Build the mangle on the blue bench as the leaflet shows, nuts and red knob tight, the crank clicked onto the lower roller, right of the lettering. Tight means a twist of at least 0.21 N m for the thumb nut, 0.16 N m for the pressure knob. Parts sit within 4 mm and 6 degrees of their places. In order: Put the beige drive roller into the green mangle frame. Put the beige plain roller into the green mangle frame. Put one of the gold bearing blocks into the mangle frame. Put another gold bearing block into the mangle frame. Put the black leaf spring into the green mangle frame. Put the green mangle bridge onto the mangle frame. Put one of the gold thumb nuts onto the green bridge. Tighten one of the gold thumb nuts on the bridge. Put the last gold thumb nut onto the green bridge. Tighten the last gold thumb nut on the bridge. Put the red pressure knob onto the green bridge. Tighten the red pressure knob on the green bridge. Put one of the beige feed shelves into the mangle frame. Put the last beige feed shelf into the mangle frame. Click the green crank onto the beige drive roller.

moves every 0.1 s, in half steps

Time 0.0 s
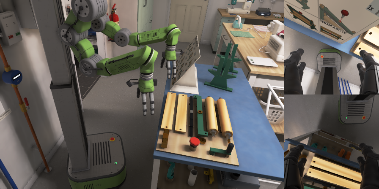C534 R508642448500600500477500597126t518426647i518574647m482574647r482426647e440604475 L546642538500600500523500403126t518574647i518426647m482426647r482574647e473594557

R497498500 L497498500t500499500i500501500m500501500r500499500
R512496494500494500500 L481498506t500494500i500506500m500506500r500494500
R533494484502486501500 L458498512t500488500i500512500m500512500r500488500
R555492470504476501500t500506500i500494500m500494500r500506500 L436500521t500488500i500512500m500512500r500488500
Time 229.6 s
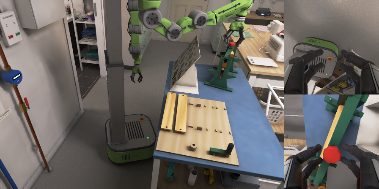C534 R657606577500600500400500499046t518469646i518531647m482531647r482469646e585564559 L493750687499598479591510540040t518528647i518473647m482473647r482527647e490644638

R497498498501380498500e500502500
R497500498500380500500e500502500
R497500498500380500500e502500501
R498498499500380500500e502500501
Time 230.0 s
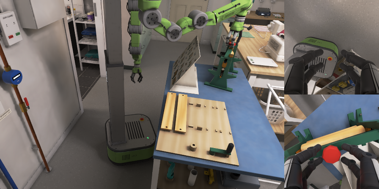C534 R657606577500600500428500430046t518469646i518531647m482531647r482469646e585564559 L493750687499598479591510540040t518528647i518473647m482473647r482527647e490644638

R497498498500380500500e500498500
R497498498500380500500t500501500i500499500m500499500r500501500e500498500
R497498498501380498500t500506500i500493500m500493500r500506500e500500500
R498498499501382498500t500512500i500488500m500488500r500512500
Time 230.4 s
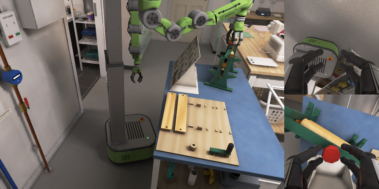C534 R657606577500600500518500402040t518472647i518528647m482528647r482472646e584564559 L493750687499598479591510540040t518528647i518473647m482473647r482527647e490644638

R497500498500414500500t500507499i500489498m500489498r500511498
R497500498500460500500t500501500i500499500m500499500r500501500
Rt500499500i500498500m500498500
Rt500514496i500482494m500483494r500518494
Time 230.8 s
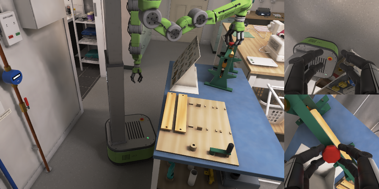C534 R657606577500600500545500411030t518476646i518523646m482522646r482476646e584562559 L493750687499598479591510540040t518528647i518473647m482473647r482527647e490644638

R497498498500504500500t500526490i500465484m500466484r500535484
R497498498500536500500t500526489i500467483m500467483r500535483
R497496498500582500500t500525488i500466482m500466482r500535482
R498496499500610500500t500523489i500468483m500468483r500532484
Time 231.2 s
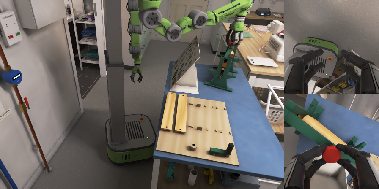C534 R657606577500600500509500400020t519481646i518518645m482517645r482481645e584564559 L493750687499598479591510540040t518528647i518473647m482473647r482527647e490644638

R497496500500620500500
R497496500500620500500e508514503
R499496502500620500500e505506503
R499496502500620500500t499521490i500470485m500470485r500530485e503500502
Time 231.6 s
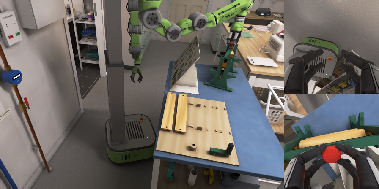C534 R657606577500600500438500422020t520482645i518518645m482518645r482481645e585567560 L493750687499598479591510540040t518528647i518473647m482473647r482527647e490644638

R500496500500620500500t499520491i500471486m500471486r500529486e503498502
R500496500500620500500t499519492m500472487r500528487e503496502
R500496500498620499500i500472487e503496502
R500496500498620499500t499518492m500473487e503496502
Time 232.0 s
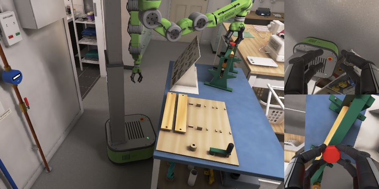C534 R657606577500600500400500498020t519482645i518518646m482518645r482481645e586567560 L493750687499598479591510540040t518528647i518473647m482473647r482527647e490644638

R500496500500620500500i501473487r501527488e503496502
R503496500500618500500r501526488e504496501
R503496500500618500500i501473487m501473487r501526488e504496501
R501496498498620499500i501473487m501473487r501526488e503498500
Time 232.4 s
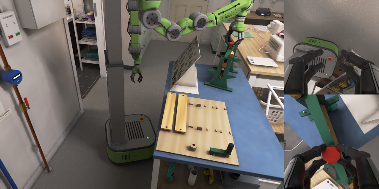C534 R657606578499600500442500582021t519481645i518518646m482518645r482481645e586567560 L493750687499598479591510540040t518528647i518473647m482473647r482527647e490644638

R501496498498620499500i501473487m501473487r501526488e502496501
R502496497500620500500i501473487m501473487r501526488e503496500
R502496497501618498500e503498500
R502496497498618499500e503498500
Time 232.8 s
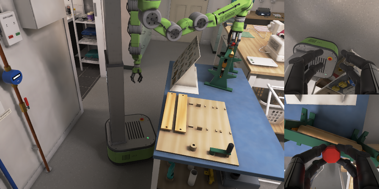C534 R657606578500600500525500597021t519481645i518518646m482518645r482481645e586567560 L493750687499598479591510540040t518528647i518473647m482473647r482527647e490644638

R502496497500620500500i501472486m501473487r501526488e503496500
R501496496500620500500e501496498
R501496496500620500500t498519492i501472486m501473487r501528487e501498498
R501496496500620500500e501498498
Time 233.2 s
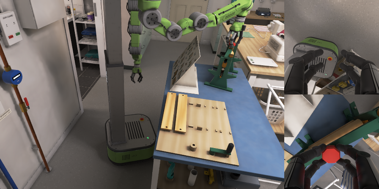C534 R657607577499600500585501553021t519481646i518518645m482517645r482481645e586567560 L493750687499598479591510540040t518528647i518473647m482473647r482527647e490644638

R499496494500620500500t499518492i501474488m501475488r501526488e498498499
R498496496498620499500t500509497i501488496m501488496r501512496e498500499
R498496496498618499500t501500500i500500501m500499500r500500501
R497496498501582498500t500499500i500501500m500501500r500499500
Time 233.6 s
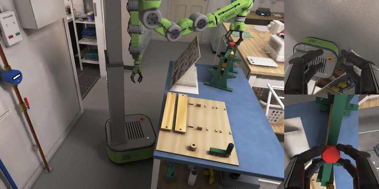C534 R657606577500600500592500461023t520479646i518519646m482518646r482479646e586568560 L493750687499598479591510540040t518528647i518473647m482473647r482527647e490644638

R498494499501530498500t500499500i500502500m500502500r500499500
R497496500500468500500t499499499i500502499m500502499r500499499
R497496500500416500500t500497499i500503499m500503499r500498499e496474499
R497496500500386500500t499491500i500509500m500511500r500492500
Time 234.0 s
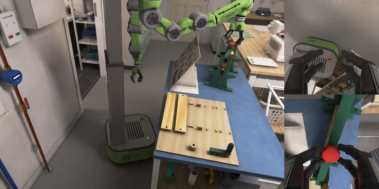C534 R657606577500600500598500482028t519477646i518521645m482521645r482476646e586567560 L493750687499598479591510540040t518528647i518473647m482473647r482527647e490644638

R497498498500380500500t499489501i500509501m500513501r500491500
R497500498500380500500t499490500i500508501m500512501e500494500 L498500499
R497498498502380501500t499497501m500504501r500497501
R498498499500380500500t500501500e503498500
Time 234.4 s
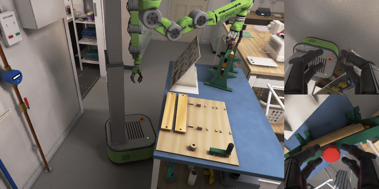C534 R657606577499600500577500564048t518466646i518530646m482533646r482468646e585564559 L493751687499598479591510540040t518528647i518473647m482473647r482527647e490644638

R498498499500380500500t500503500r500501500e502500501
R496500499500380500500t500502500r500501500e502502501
R497498498500378500500m500499500e502500501
R497500498500380500500e502502501
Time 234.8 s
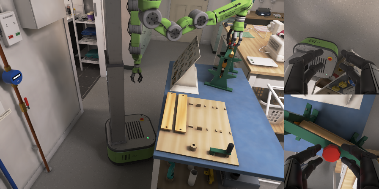C534 R657606577500600500489500599045t518469646i518530646m482531647r482469647e585564560 L493750687499598479591510540040t518528647i518473647m482473647r482527647e490644638

R497498498500380500500e502502501
R497498498500380500500e502500501
R497500498500380500500e502500501
R497498498500380500500e502500501
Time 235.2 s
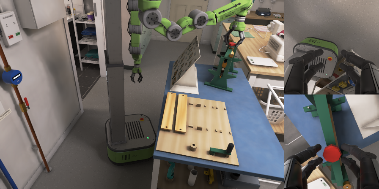C534 R657606577500600500417500555045t518469647i518531646m482531647r482469647e585564560 L493750687499598479591510540040t518528647i518473647m482473647r482527647e490644638

R497498498500380500500e502502501
R498498499500380500500e502502501
R498500499500380500500e500500500
R497498498501378498500e500500500
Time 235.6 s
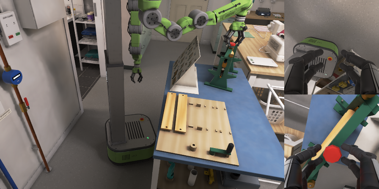C534 R657606577500600499404500472045t518469647i518531646m482531647r482469647e585564560 L493750687499598479591510540040t518528647i518473647m482473647r482527647e490644638

R497498498501380498500e498500499
R497498498500380500500e500500500
R497500498500380500500e502502501
R498498499500380500500e502502501
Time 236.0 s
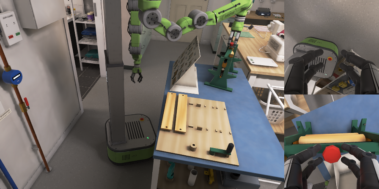C534 R657606577500600500461500408045t518469647i518531646m482531647r482469647e585564559 L493750687499598479591510540040t518528647i518473647m482473647r482527647e490644638

R498498499500380500500t500501500i500499500m500499500r500501500e503502500
R497498498500380500500t500507500i500494500m500493500r500507500
R497500498500382500500t500512500i500489500m500488500r500512500e498494499
R497498498500416500500t500507499i500490498m500489498r500511498
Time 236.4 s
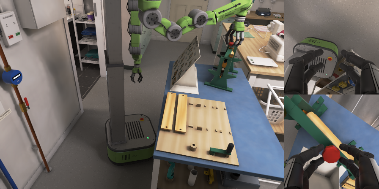C534 R657606577500600500542500409031t518477647i518524646m482524647r482476647e584563559 L493750687499598479591510540040t518528647i518473647m482473647r482527647e490644638

R497498498500462500500t500520492i500470488m500470488r500530488
Rt500529485i500459476m500459476r500543475
Rt500523489i500469484m500467483r500535482
Rt500524488i500468482m500466481r500537479
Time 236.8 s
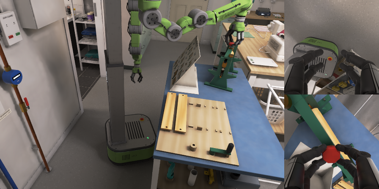C534 R657606577500600500550500413019t519482644i518517644m482518645r482480645e584563559 L493750687499598479591510540040t518528647i518473647m482473647r482527647e490644638

R498496499501534498500t499527485i500463477m500461476r500542474
R498496499501582498500t499524488i500466481m500465480r500538478
R498496499500612500500t499522489i500468483m500466481r500537480
R497496500500622500500t499526486i500464478m500462477r500541475
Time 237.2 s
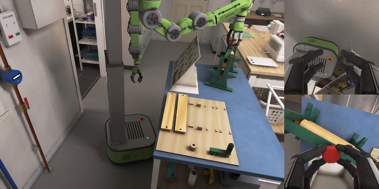C534 R657606577500600500494500400018t519482644i518517644m482518644r482480645e585566559 L493750687499598479591510540040t518528647i518473647m482473647r482527647e490644638

R497496500500622500500t499529484i500460474m500458473r500545471e503508502
R497496500501624498500t499529483i500459473m500457472r500545470e502500501
R499494502500622500500t499529484r500544471
R499494502500622500500t499528484i500460474m500458472e503500502
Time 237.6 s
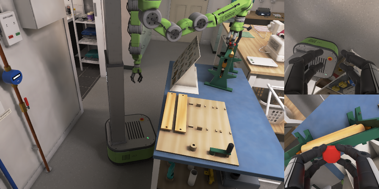C534 R657606577500600500419500441018t519483644i518517644m482518644r482481645e586568560 L493750687499598479591510540040t518528647i518473647m482473647r482527647e490644638

R499494502498622499500e500494503
R499494502498624499500t499527485m500458473r500543472e500494503
R499494502500624500500e503498502
R500494503501622498500i500460475m500459474r500542473e503498502
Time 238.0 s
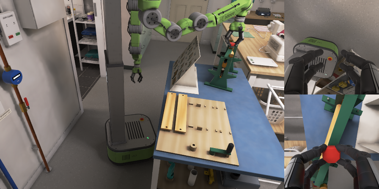C534 R657606577499600500403499526018t519483644i518517644m482518644r482481645e586568560 L493750687499598479591510540040t518528647i518473647m482473647r482527647e490644638

R502494501498622499500e502494501
R502494501498622499500e503494502
R502494501500622500500e504496501
R502494501500622500500e504496501
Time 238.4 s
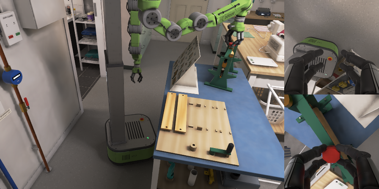C534 R657607577499600500458500591018t519483644i518517644m482518644r482481645e586568560 L493750687499598479591510540040t518528647i518473647m482473647r482527647e490644638

R503494500500622500500e502496501
R503494500498622499500e502496501
R503494500498622499500e502496501
R503494500500622500500e503494500
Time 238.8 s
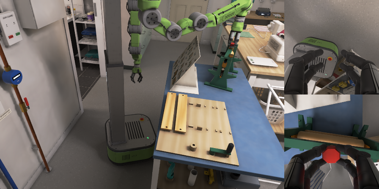C534 R657607578499600500542500591018t519483644i518517644m482518644r482481645e586568560 L493750687499598479591510540040t518528647i518473647m482473647r482527647e490644638

R502494497500622500500e501496498
R502496497500622500500e501496498
R502496497500622500500e501496498
R500494497500622500500t499525487i501464478m501463478r501540476e501496498
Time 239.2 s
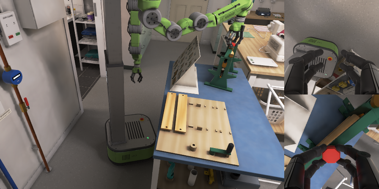C534 R657607578499600500597501525018t519483644i518516644m482518644r482481645e586568560 L493750687499598479591510540040t518528647i518473647m482473647r482527647e490644638

R500494497500622500500t499512495i500482492m500482492r500520492
R500496497500622500500t500499500i500499500m500499500r500500501e504512501
R500496497501584498500t500499500i500501500m500501500r500499500
R498496499500532500500t500499500i500502500m500502500
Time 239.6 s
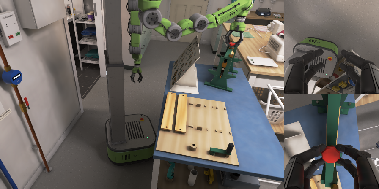C534 R657606577500600501591500458022t520479645i518518644m482519645r482477646e587570560 L493750687499598479591510540040t518528647i518473647m482473647r482527647e490644638

R497496500500470500500t500500499i500502500m500502500r500500499
R497496500500418500500t500498500i500503500m500503500r500498500
R496498499500388500500t499491501i500510501m500510501r500493500
R497498498500380500500t499489502i500510502m500512501r500492500
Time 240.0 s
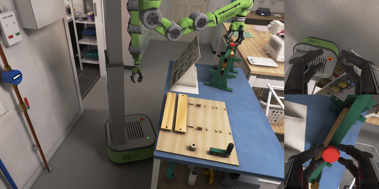C534 R657606578500600500600500505029t520476645i518522644m482523645r482474646e586567560 L493750687499598479591510540040t518528647i518473647m482473647r482527647e490644638

R497500498500380500500t499488501m500511501
R497498498501380498500t499496501i500505502m500504501r500497501e498490499
R496498499500380500500t500500501i500502501e500500500
R497500498500382500500t500503500r500501500e503500502
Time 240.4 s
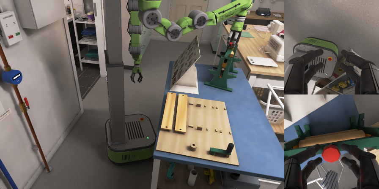C534 R657606578500600500551500586046t518468647i518530647m482532647r482468647e585564560 L493750687499598479591510540040t518528647i518473647m482473647r482527647e490644638

R498498499500382500500t500502500i500501500m500499500r500501500e504498501
R498498499500380500500e503498500
R497498498500380500500e502498501
R497500498500380500500e502498501
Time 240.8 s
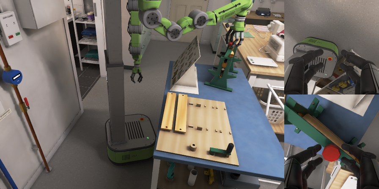C534 R657606578500600500467500595046t518469647i518531647m482531647r482469647e585564560 L493750687499598479591510540040t518528647i518473647m482473647r482527647e490644638

R497500498500380500500e502500501
R497498498500380500500e502500501
R496498499500380500500e502502501
R496498499500380500500e502502501
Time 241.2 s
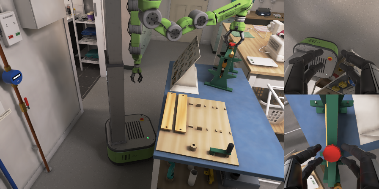C534 R657606578500600500407500536046t518469647i518531647m482531647r482469647e585564560 L493750687499598479591510540040t518528647i518473647m482473647r482527647e490644638

R498498499500382500500e502500501
R498498499501382498500e500498500
R497500498501380498500e500500500
R497500498500380500500e502504501
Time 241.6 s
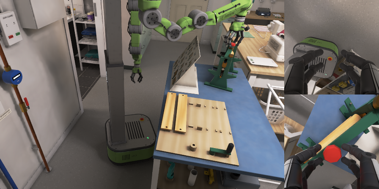C534 R657606578500600500412500452046t518469647i518531647m482531647r482469647e585564559 L493750687499598479591510540040t518528647i518473647m482473647r482527647e490644638

R497498498500380500500e504504501
R497498498500380500500e502502501
R497498498500382500500e500500500
R497498498500380500500t500501500i500498500m500499500r500501500e503500500
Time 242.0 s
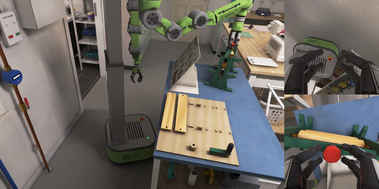C534 R657606578500600500480500402046t518469647i518531647m482531647r482469647e585564560 L493750687499598479591510540040t518528647i518473647m482473647r482527647e490644638

R498498499501380498500t500507500i500493500m500493500r500507500
R498498499501382498500t500512500i500488500m500488500r500512500e500494500
R497498498500416500500t500502499i500496499m500497499r500503499
R497498498500460500500t500514495i500479493m500479493r500521493
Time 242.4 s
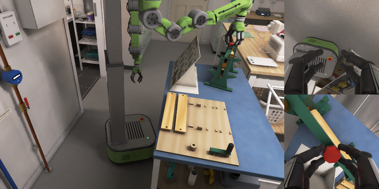C534 R657606578500600500548500412030t518477646i518523646m482524646r482476646e584563559 L493750687499598479591510540040t518528647i518473647m482473647r482527647e490644638

Rt500525488i500463480m500463481r500538480
Rt500537479i500451465m500450466r500551465
R498498499500504500500t500530483i500457471m500455471r500547470
R498496499500536500500t499524488i500465480m500463479r500539478
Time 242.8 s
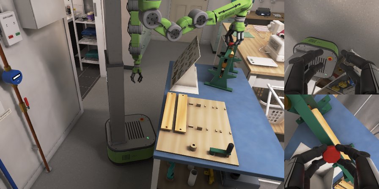C534 R657606577500600500546500411017t519483644i518516644m482519644r482480645e584563559 L493750687499598479591510540040t518528647i518473647m482473647r482527647e490644638

R498496499500582500500i500465479r500539477
R498496499500612500500t499521490i500467482m500465481r500537480
R498496499500622500500t499524488i500463478m500461477r500540476
R498498499501622498500t499527485i500460474m500458473r500544472e504512501
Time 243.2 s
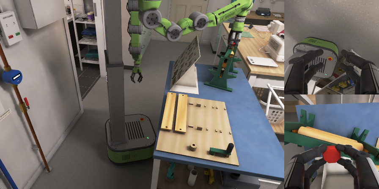C534 R657606577500600500481500402017t519483644i518516644m482519645r482480645e586567560 L493750687499598479591510540040t518528647i518473647m482473647r482527647e490644638

R498498499498622499500t499529483i500458471m500456470r500546469e502500501
R500496500498622499500t499529484i500458472m500456471r500545470e502496501
R500496500500622500500t499528484e502498501
R500496500501624498500t499527485i500459473m500457472r500544471e502500501
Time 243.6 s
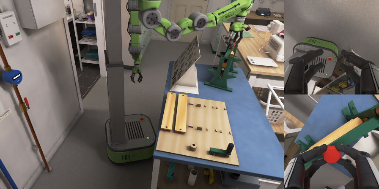C534 R657607577500600500408500462017t519484644i518517644m482519645r482481645e586567560 L493750687499598479591510540040t518528647i518473647m482473647r482527647e490644638

R500496500500624500500e502500501
R500496500500622500500i500460474m500458473r500543472e502498501
R500496500500622500500e502496501
R502496501498622499500e502498501
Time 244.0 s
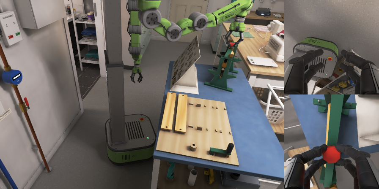C534 R657607577500600500412500547017t519484644i518517644m482519645r482481645e586567560 L493750687499598479591510540040t518528647i518473647m482473647r482527647e490644638

R502496501498622499500e503498502
R502496501500622500500e502498501
R503496500500622500500e503496500
R503496500500622500500e502496501
